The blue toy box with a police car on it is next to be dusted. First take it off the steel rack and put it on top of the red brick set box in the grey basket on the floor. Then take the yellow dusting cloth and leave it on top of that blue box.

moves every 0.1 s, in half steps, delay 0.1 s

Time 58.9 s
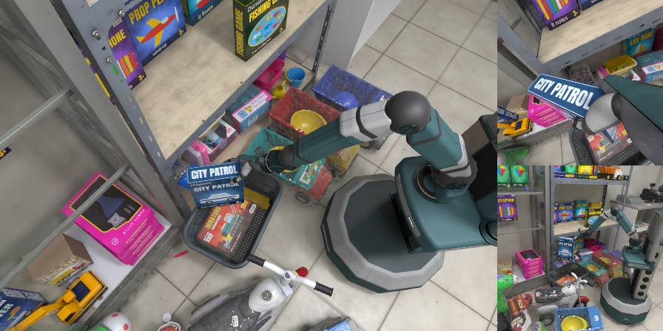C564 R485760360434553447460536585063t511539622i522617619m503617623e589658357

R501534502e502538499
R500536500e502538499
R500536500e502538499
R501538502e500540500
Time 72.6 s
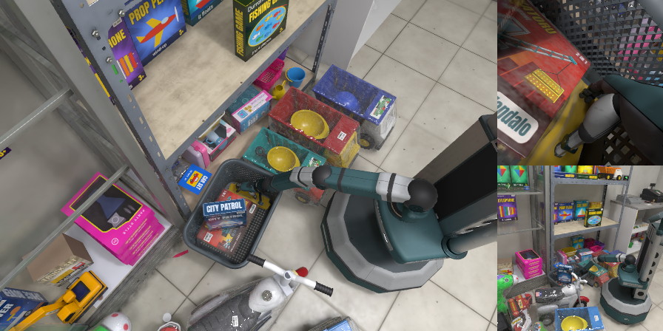C564 R498923410497600499409498542093t515492624i521600626m504600626e576801382

Rm500501500
Rt499502500
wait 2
Rt500502501
hold
Rt500508501i500496500m500496500
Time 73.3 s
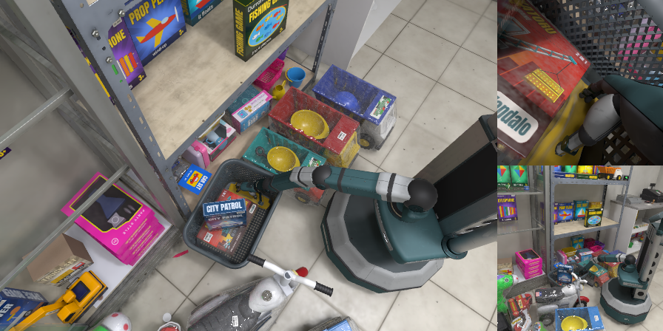C564 R498923410497600499409498542092t515493624i521600626m504601625e576801382

R503504497t500506500m500495500
Ri500496500m500495500
Rt500504500i500497500m500495500
Rt500506500i500496500m500495500
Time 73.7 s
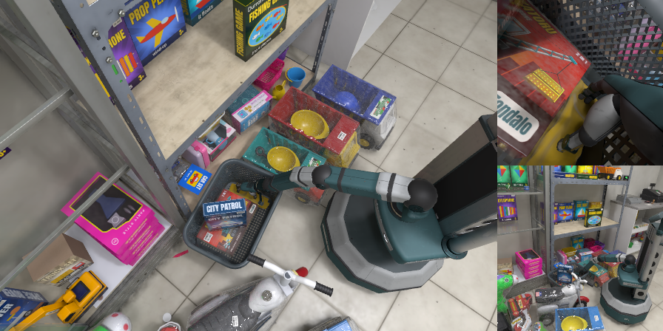C564 R498923410497600499409498542083t515498624i521596626m504597625e576801382

Rm500495500
Rt500506500i500497499m500495500
Rt500506500i500496499m500495500
Rt500506500i500495500m500495500
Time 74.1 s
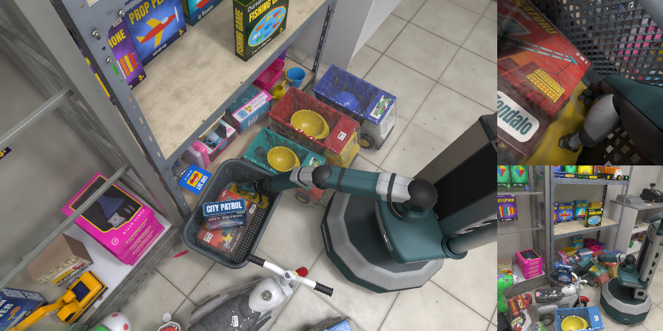C564 R498923410497600498409498542072t515504624i521590625m504591625e576800382

Rt500506500i500493500m500495500
Rt500506500i500494500m500495500
R500504500t500506500i500494500m500495500
Rt501506500i500494500m500495500
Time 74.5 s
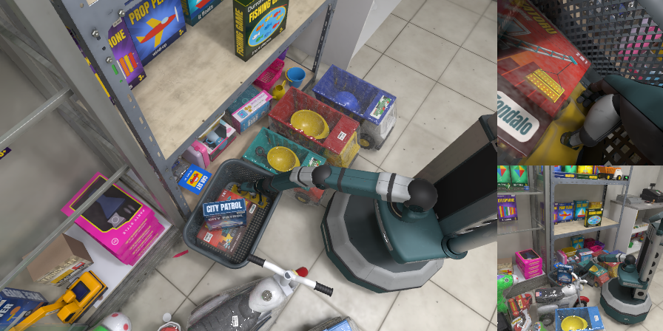C564 R498923410498600498409498542062t515508624i521584625m504586625e576800382

R502504499t501506500i500495500m500495500
Ri500495500
Rt500505500i500495500m500496500
Rt500505500i500495500m500496500
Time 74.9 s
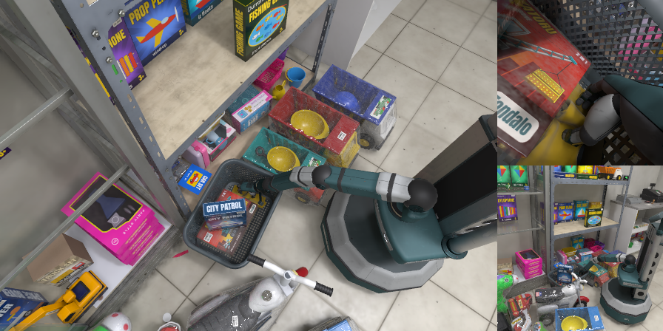C564 R498923410498600498409498542051t515513624i521577625m504581625e576801382

Ri500496500m500496500
Rt500504500i500496500m500496500
R502506499t500504500i500496500m500496500
Rt500504500i500496500m500496501
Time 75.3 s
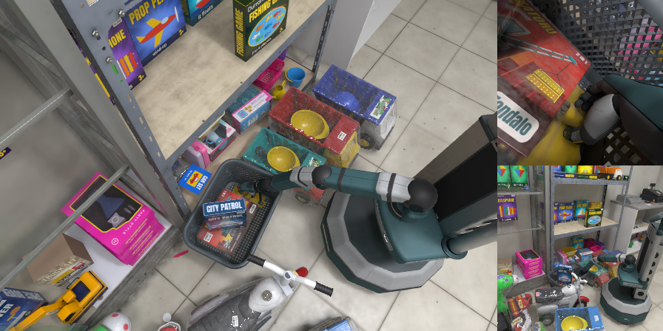C564 R498923410497600498409498542042t515517624i521571625m504575624e576801382

R502504499t500504500i500496500m500497501
Rt500504500i500496500m500496500
Rt500504500i500496500m500495500
Rt500499500i500496500
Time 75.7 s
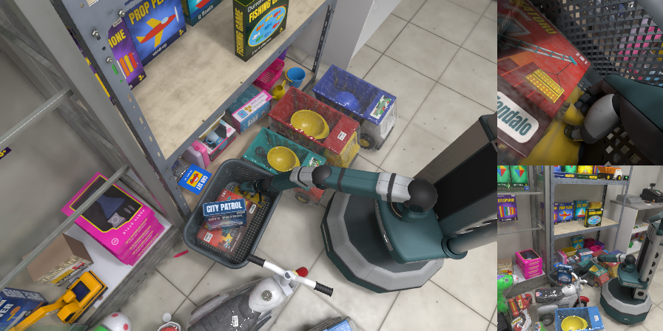C564 R498923410497600498409498542033t515520624i521567625m504570625e576800382

Ri500496500m500496500
Ri500496500m500496500
R502506499i500495500m500496500
Ri500495500m500496500
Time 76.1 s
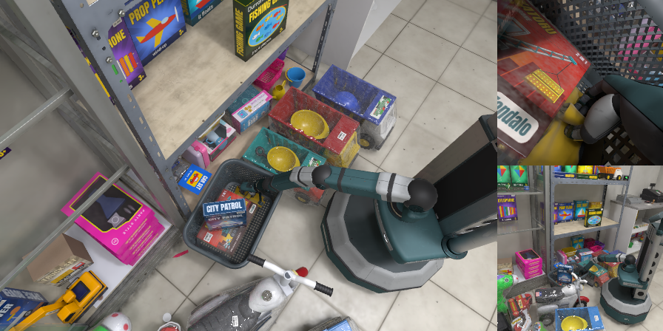C564 R498923410497600498409498542029t515519624i521562625m504565625e576801382

Ri500495500m500496500
Ri500495500m500496501
Ri500495500m500496501
Ri500495500m500496500
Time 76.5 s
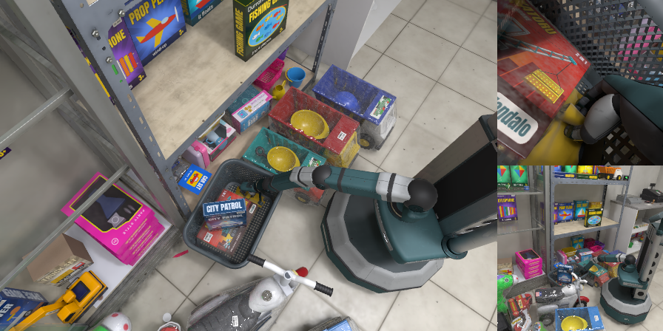C564 R497923410497600499409498542024t515519624i521556626m504559625e576801382

Ri500494500m500495500
Ri500494499m500495500
R504504499i500494498m500496500
Rm500496500
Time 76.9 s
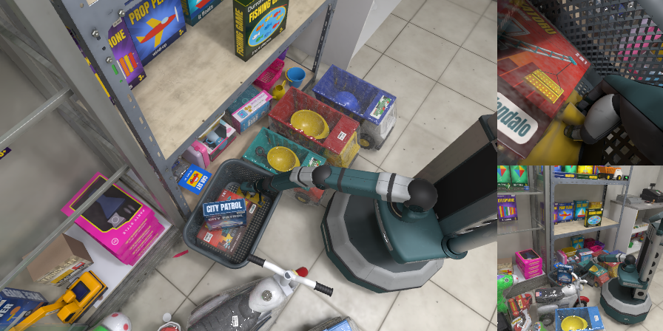C564 R498923410497600499409498542018t515519624i521549625m504554625e576801382

R502506499m500496501
Rm500496500
Rm500496500
Rt501516498i499496499m500498499
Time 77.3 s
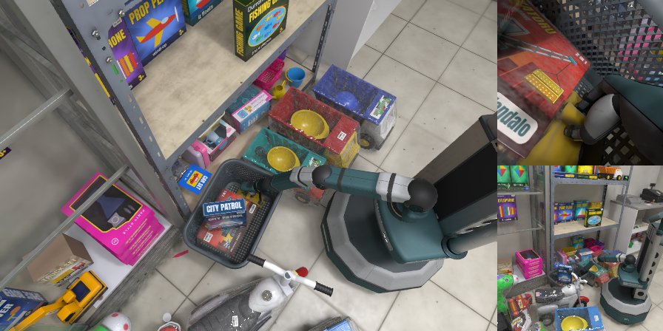C564 R498923410497600499409498542014t515519624i521547624m504548625e576801382

Rt502529493i499488494m500495496
Rt503537488i498481490m501491495
Ri499482490
Rt504532488i499480489m502491496
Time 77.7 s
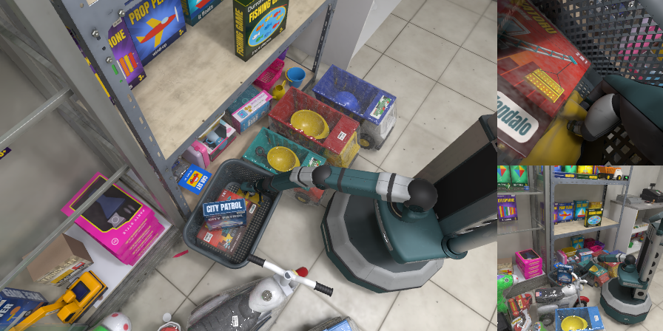C564 R498923410498600498409498542002t515529624i520545624m503545624e576801382

Rt504533487m502490495
Rt504534487
hold
Rt503534486m500490494
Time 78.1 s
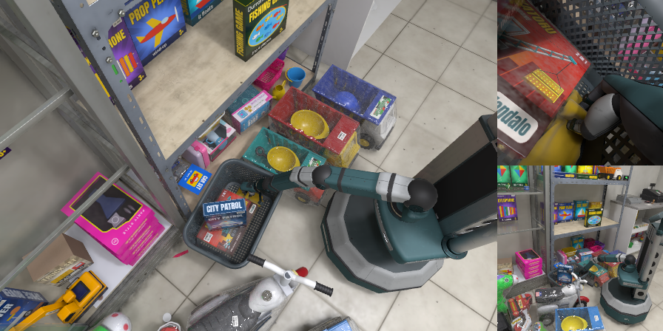C564 R498923410498600498409498542001t516529624i521545624m505546625e576801382

hold
R500498500
R502490499
R501478497
R499458498
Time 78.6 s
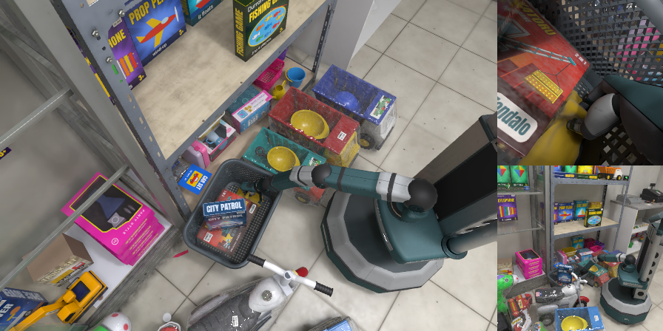C564 R498921410498600498409498542001t516529624i521545624m505546625e575799382

R500442500
R500428500
R500414500500500500500
R500402500503498501500
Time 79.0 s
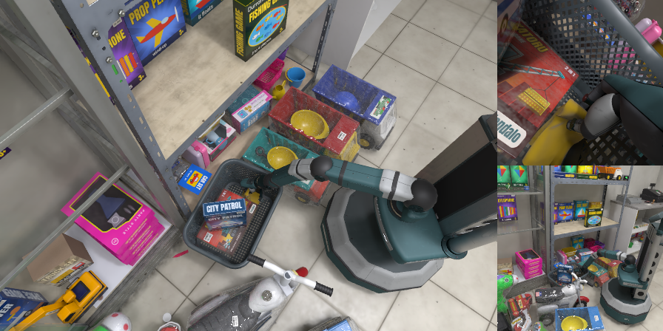C564 R498908410497600499409498542001t516529624i521545624m505546625e571784384

R500396500504498505500
R502394499503500509500
R502394499503500509500
R502394499506498511500
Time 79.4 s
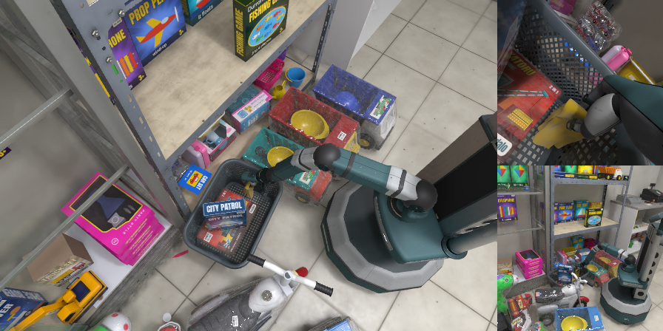C564 R498885410491600501409491541001t516529624i521545624m505546625e570761384

R501394497506498513500
R501394497506500513500
R502394499506500513500
R502396499506500513500
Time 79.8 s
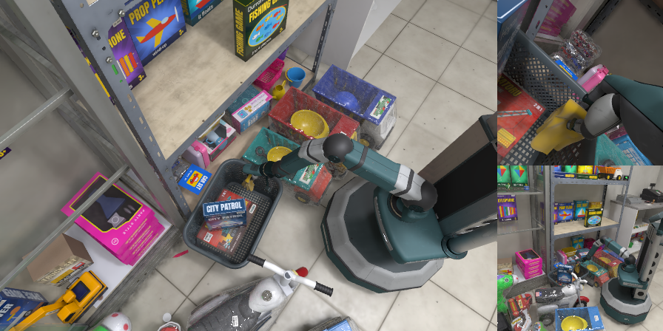C564 R498858410480598507411479540001t516529624i521545624m505546625e576736381

R501396497507500515500
R499394496507498515500
R496396493506498513500
R489400480507496515500
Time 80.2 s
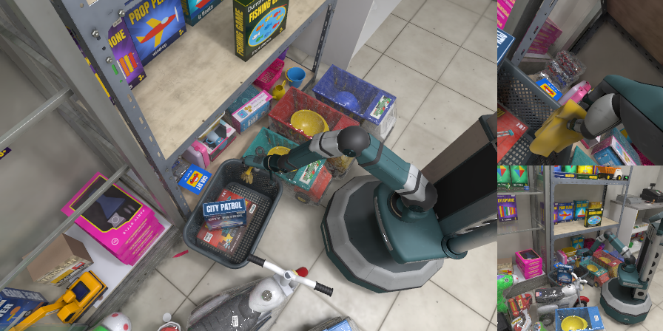C564 R498835409469594512413467537001t516529624i521545624m505546625e584720378

R478410465507492515500
R461430446506488513500
R447454431506484513500
R440476421504484511500t503534486
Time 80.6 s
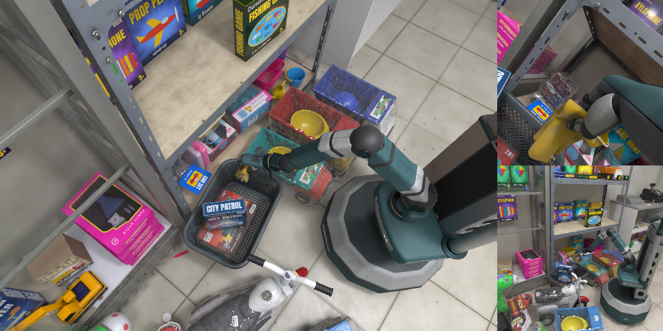C564 R490819399459590513414457528001t516529624i521545624m505546625e587713371

R438494415503484508500
R437502413502484506500
R437504411503484508500
R437504413501484508500
